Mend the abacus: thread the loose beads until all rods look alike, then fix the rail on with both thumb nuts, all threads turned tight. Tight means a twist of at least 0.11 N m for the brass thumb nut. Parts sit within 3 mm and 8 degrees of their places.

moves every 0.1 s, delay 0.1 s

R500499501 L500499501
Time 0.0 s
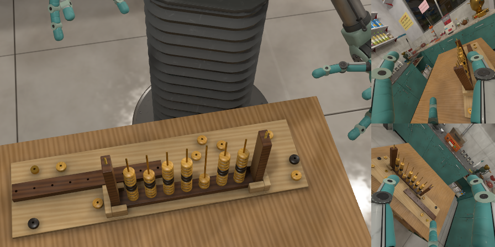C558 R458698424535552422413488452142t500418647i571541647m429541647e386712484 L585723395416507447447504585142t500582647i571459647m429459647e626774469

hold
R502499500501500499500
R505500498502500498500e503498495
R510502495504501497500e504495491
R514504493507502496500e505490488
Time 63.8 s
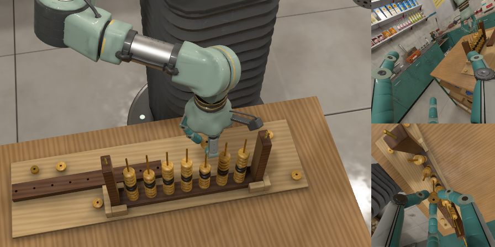C558 R518747385500600500424500435021t500482646i516509646m484509646e452681412 L633723440451507413413504549142t500582647i571459647m429459647e635774525

R499517501
R499512501
R499507501
R499504501
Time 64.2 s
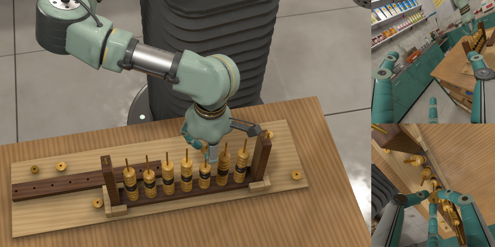C558 R518753385500600500424500435021t500482646i516509646m484509646e452684411 L633723440451507413413504549142t500582647i571459647m429459647e635774525

hold
hold
hold
Rt500503499i496498499m504498499
Rt500501500i499499500m501499500
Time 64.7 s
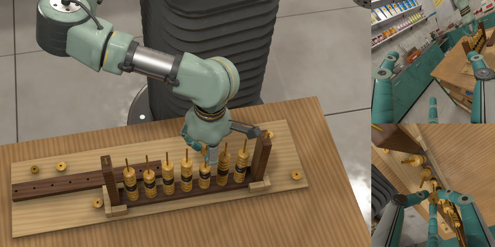C558 R518754385500600500424500435021t500482646i516509646m484509646e452685410 L633723440451507413413504549142t500582647i571459647m429459647e635774525

Rt500499500i501500500m499500500
Rt500498500i502501500m498501500
Rt500498500
hold
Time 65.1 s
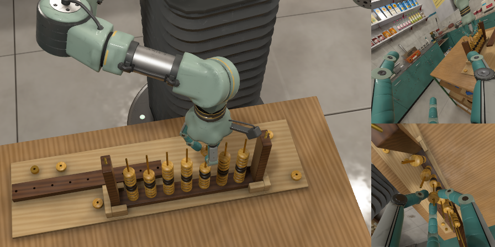C558 R518754385500600500424500435024t500480646i518510646m483510646e452685410 L633723440451507413413504549142t500582647i571459647m429459647e635774525

Rt500498500m499501500
Rt500498500i501501500m498501500
Rt500498500
Ri501501500
hold
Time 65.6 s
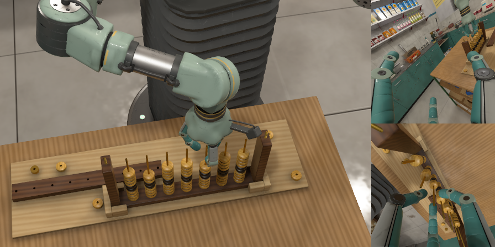C558 R518754385500600500424500435029t500477646i520511646m480511646e452685410 L633723440451507413413504549142t500582647i571459647m429459647e635774525

Rm499501500
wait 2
R498493501t500498500i502501500m498501500
R498485501
R499476502t500498500
R502471504
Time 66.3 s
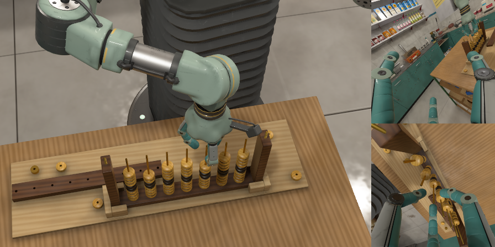C558 R518752385500600500424500435033t500475646i521512646m478512646e452684411 L633723440451507413413504549142t500582647i571459647m429459647e635774525

R511473513
R522479524
R534489535
R543497542
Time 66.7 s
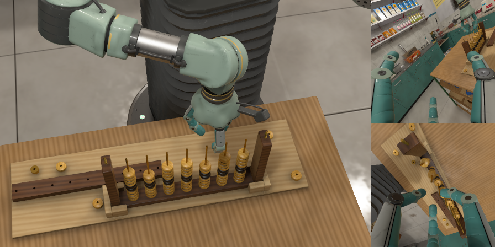C558 R522744390500600500424500435034t500475646i522512646m478513646e454679412 L633723440451507413413504549142t500582647i571459647m429459647e635774525

R547506546
R547513547
R546522545
R543529543
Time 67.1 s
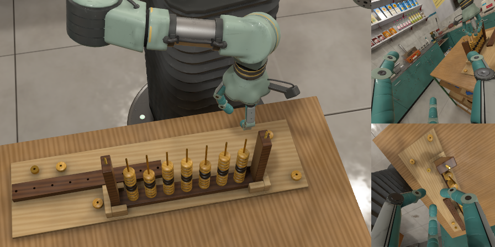C558 R538746404500600500424500435034t500475646i522512646m478513646e466679410 L634723440451507413413503549142t500582647i571459647m429459647e635774525

R540537539
R536544534
R531551528
R525557522
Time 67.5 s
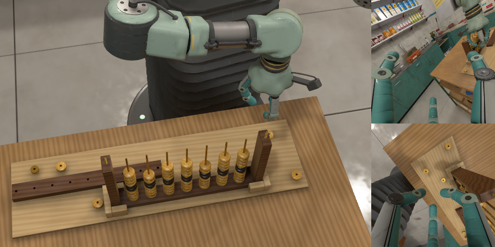C558 R552759416499600500424500435034t500475646i522512646m478513646e482686409 L633723440451507413413504549142t500582647i571459647m429459647e635774525

R518560515
R512560508
R506551503
R502540500
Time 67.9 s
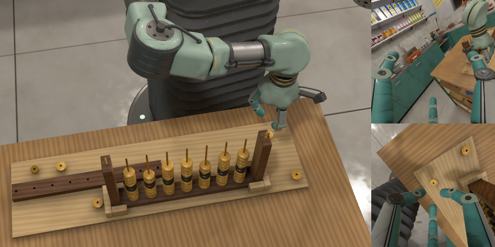C558 R559781421500600500424500435034t500475646i522512646m478513646e492702409 L633723440451507413413504549142t500582647i571459647m429459647e635774525

R500526499
R499516500
R499509500
R498505500
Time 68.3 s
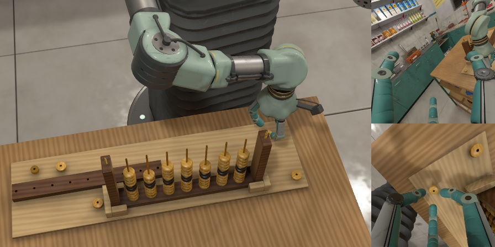C558 R559789421500600500424500435034t500475646i522512646m478513646e493707409 L633723440451507413413504549142t500582647i571459647m429459647e635774525

hold
hold
hold
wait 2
R499504501
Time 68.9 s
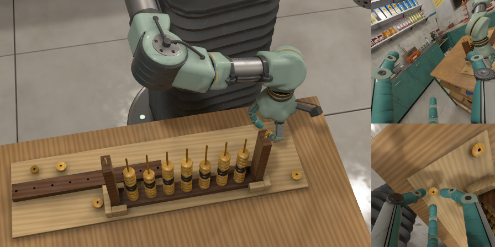C558 R559790420500600500424500435034t500475646i522512646m478513646e493708409 L633723440451507413413504549142t500582647i571459647m429459647e635774525

R499510500
R499517500500499500500
R499518500
R499515500
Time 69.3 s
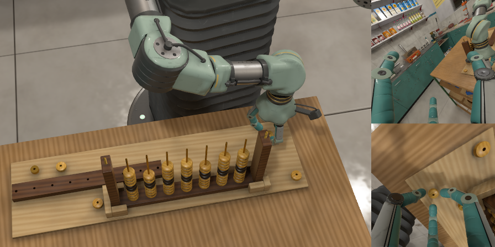C558 R559794420500600500424500435034t500475646i522512646m478513646e494710409 L633723440451507413413504549142t500582647i571459647m429459647e635774525

R499510500
R499506501
R499503501
hold
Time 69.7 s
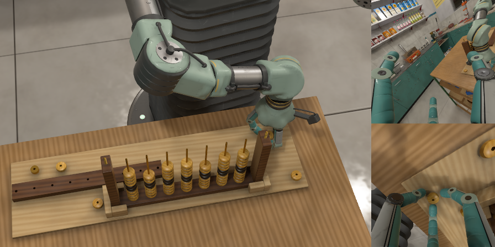C558 R559797420500600500424500435034t500475646i522512646m478513646e494713409 L633723440451507413413504549142t500582647i571459647m429459647e635774525

Rt500504500i497498500m503499500
hold
Rt500504500i497498500m503498500
Rt500504500i497498500m503498500
Rt500504500i497498500m503498500
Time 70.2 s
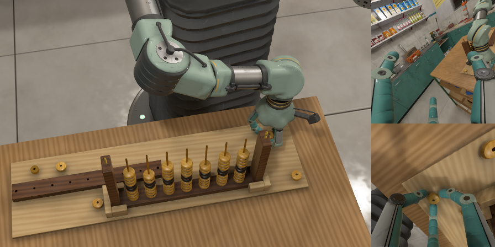C558 R560797420500600500424500435028t500478646i519511646m480512646e494713409 L633723440451507413413504549142t500582647i571459647m429459647e635774525

Ri497498500m503498500
Rt500501500i499500500m501500500
Rt500504498i495497498m505497498
Rt500505498i494497497m506497497
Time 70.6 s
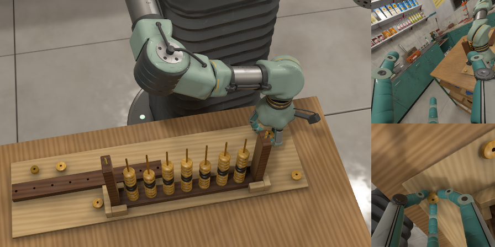C558 R560797420500600500424500435023t500481647i517510646m482510646e494713409 L633723440451507413413504549142t500582647i571459647m429459647e635774525

Rt500505498i494496497m506496497
hold
Ri495497498
Rm506497498
hold
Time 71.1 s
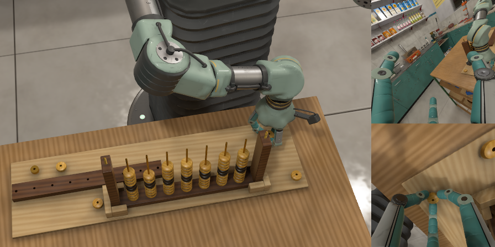C558 R559798420500600500424500435021t500482646i516509646m483509646e494714409 L633723440451507413413504549142t500582647i571459647m429459647e635774525

hold
R497494500
R494486500
R488470498
R481457496
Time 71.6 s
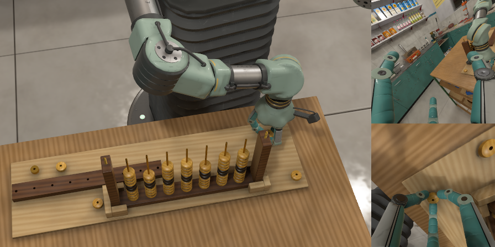C558 R559795420500600500424500435020t500482646i516509646m483510646e494713409 L633723440451507413413503549142t500582647i571459647m429459647e635774525

R473447492
R466443489
R462442486
R459443484
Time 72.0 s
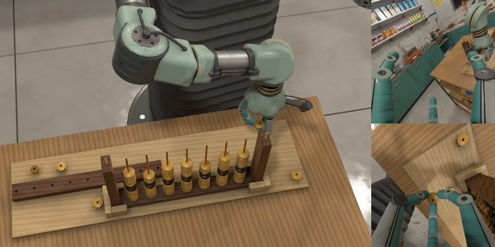C558 R550779417500600500424500435020t500482646i516509646m483510646e485701407 L633723440451507413413504549142t500582647i571459647m429459647e635774525

R458445481
R457447479
R457448475
R458450471
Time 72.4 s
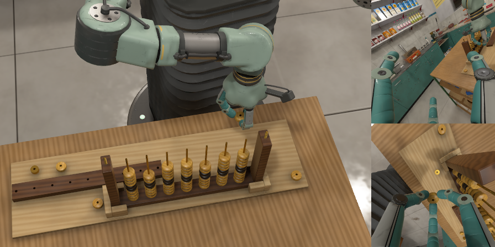C558 R536761411500600500424500435020t500482646i516509646m483510646e469688408 L633723440451507413413504549142t500582647i571459647m429459647e635774525

R460453465
R462458460i494498498
R469465457500501500500
R476474457
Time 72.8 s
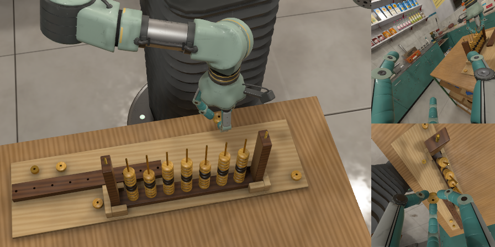C558 R523745399500600500424500435020t500482646i516509646m483510646e455678412 L633723440451507413413504549142t500582647i571459647m429459647e635774525

R485483464
R491491474
R496496484
R498498492
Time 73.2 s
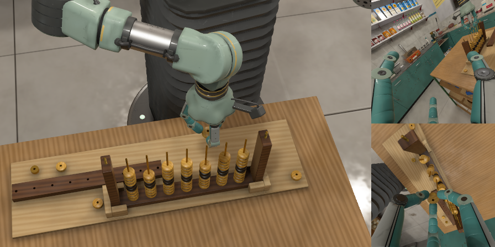C558 R518740387501600500424501435020t500482646i515509646m483510646e452675413 L633723440451507413413504549142t500582647i571459647m429459647e635774525

R499498496
R499499498
R499499499
R499499500
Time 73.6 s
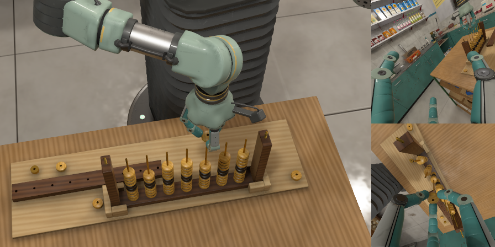C558 R518740385500600500424500435020t500482646i515509646m483510646e453675413 L633723440451507413413504549142t500582647i571459647m429459647e635774525

hold
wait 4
R498505501
R498511500
R498516500
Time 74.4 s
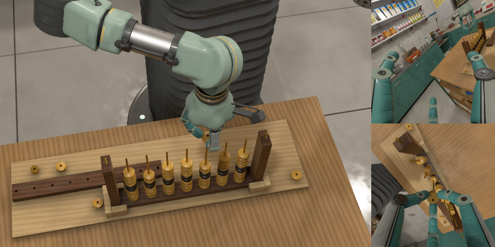C558 R518741385500600500424500435020t500482646i515509646m483510646e453676413 L633723440451507413413504549142t500582647i571459647m429459647e635774525

R498516500
R498515500
R498514501
R499516501
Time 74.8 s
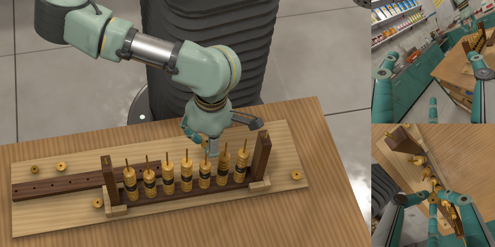C558 R518746385500600500424500435020t500482646i515509646m483510646e453679412 L633723440451507413413504549142t500582647i571459647m429459647e635774525

R499518501t500503499m506496497
R499516501
R499512501
R499507501
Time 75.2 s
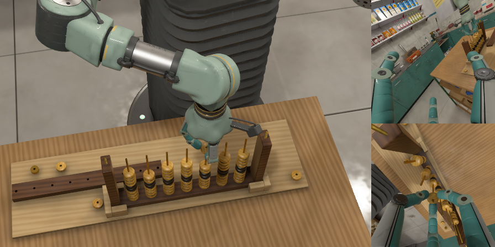C558 R518752385500600500424500435020t500482646i515509646m483509646e453682411 L633723440451507413413504549142t500582647i571459647m429459647e635774525

R498504501
hold
hold
hold
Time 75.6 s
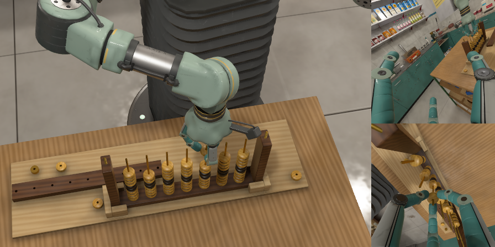C558 R518754385500600500424500435020t500482646i515509646m483509646e453683411 L633723440451507413413504549142t500582647i571459647m429459647e635774525

Rt500503499i496498498m505498498
Rt500501499i499499499m502499499
Rt500499500i501500500m499500500
Rt500498500i502501500m498501500
Rt500497500i502502500m497501500
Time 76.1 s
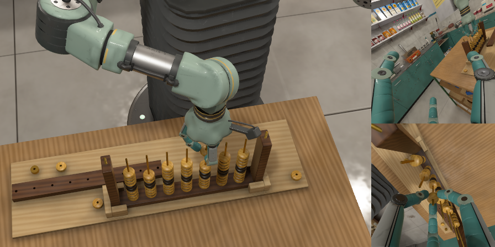C558 R518754385500600500424500435022t500481646i516509646m482510646e453684411 L633723440451507413413504549142t500582647i571459647m429459647e635774525

Rm498501500
Rt500498500i502502500m499501500
Rt500498500
Ri502501500
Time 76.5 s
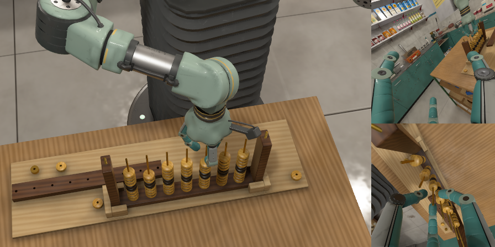C558 R518754385500600500424500435028t500478646i519511646m480511646e453684411 L633723440451507413413504549142t500582647i571459647m429459647e635774525

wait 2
R499493501t500498501i502501501m498502501
R499486501
R501478502t500498500
R504473505
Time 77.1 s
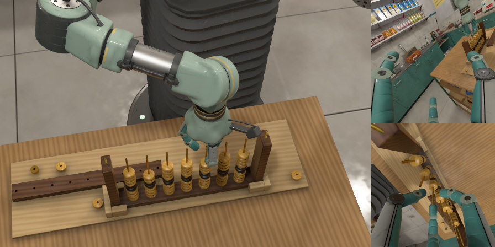C558 R518753385500600500424500435033t500475647i521512647m479512647e453683411 L633723440451507413413504549142t500582647i571459647m429459647e635774525

R515473511i501500500m499500500
R528476518
R542479521
R553480521
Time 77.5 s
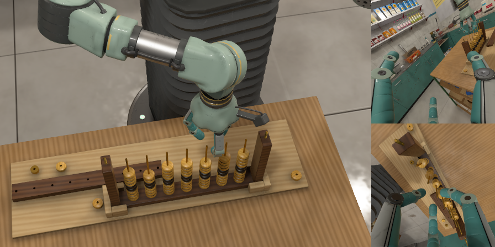C558 R522744387500600500424500435035t500474646i522513647m478513647e456678412 L633723440451507413413504549142t500582647i571459647m429459647e635774525

R559483517
R563487514
R563497509
R562508505
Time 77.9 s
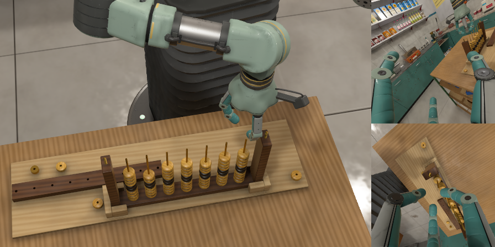C558 R541739393500600500424500435035t500474646i522513647m478513647e473674412 L633723440451507413413504549142t500582647i571459647m429459647e635774525

R557523501
R551536499
R541547498
R533554498
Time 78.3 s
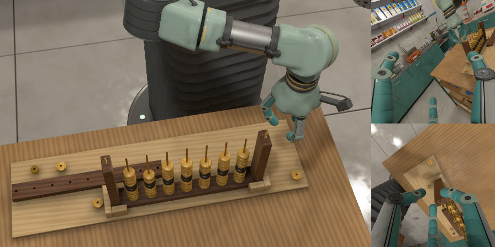C558 R563747393500600500424500435035t500474646i522513647m478513647e497682413 L634723440451507413413503549142t500582647i571459647m429459647e635774525

R524559498
R517562498
R511564499
R508562500
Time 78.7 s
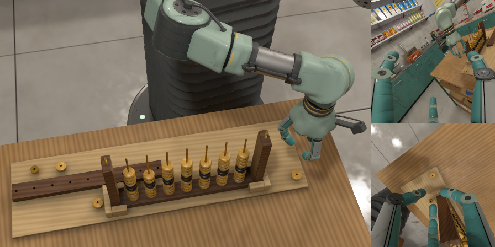C558 R571764392500600500424500435035t500474646i522513647m478513647e504693413 L633723440451507413413504549142t500582647i571459647m429459647e635774525

R504554500
R502544501
R500530501
R499519501
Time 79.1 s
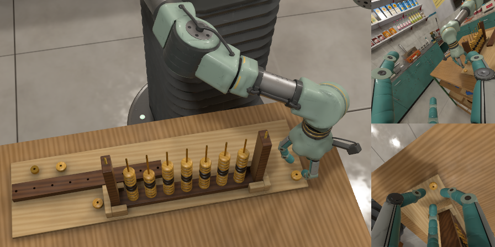C558 R574783392500600500424500435035t500474646i522513647m478513647e509706414 L633723440451507413413504549142t500582647i571459647m429459647e635774525

R499510501
R498507501
hold
hold
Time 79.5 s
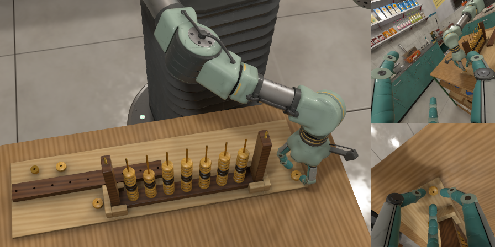C558 R574789392500600500424500435035t500474646i522513647m478513647e509710414 L633723440451507413413504549142t500582647i571459647m429459647e635774525

hold
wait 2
R499504501
R498510501
R498516502
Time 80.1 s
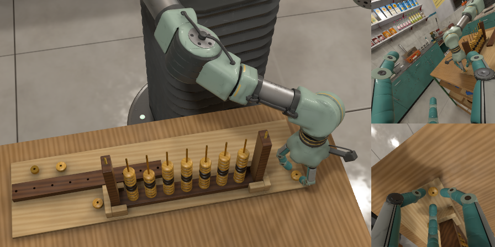C558 R574790392500600500424500435035t500474646i522513647m478513647e509710414 L633723440451507413413504549142t500582647i571459647m429459647e635774525

R498518501
R498515501
R498511501
R498506501
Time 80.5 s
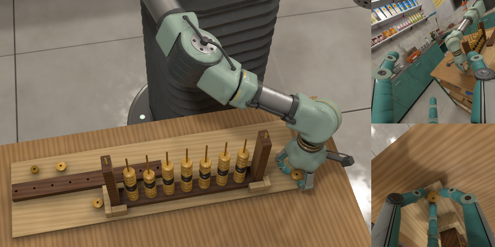C558 R574796392500600500424500435035t500474646i522513647m478513647e510714415 L633723440451507413413504549142t500582647i571459647m429459647e635774525

hold
R499501501
R499501501500499500500t500504500i495498500m505498500
hold
